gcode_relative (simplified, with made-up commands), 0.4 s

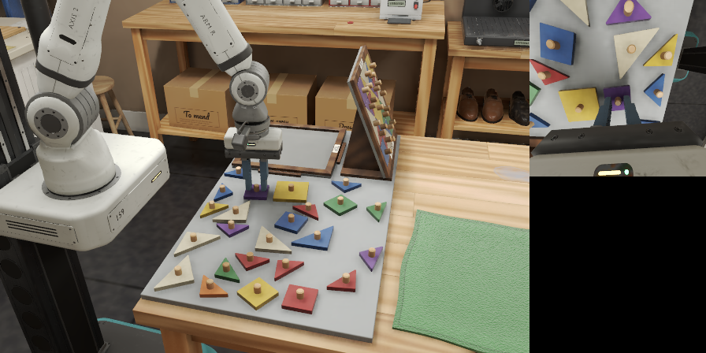R 428 91 937, 0 0 -100, -99 -16 0, 22. Base. Camera 752 -756 1504, -29 80 -52, 95 31 -5

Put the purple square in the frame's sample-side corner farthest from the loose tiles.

G91 G1 X0.5 Y-0.6 Z-0.1 A-0.1 B0.1 C0.0 S0.0
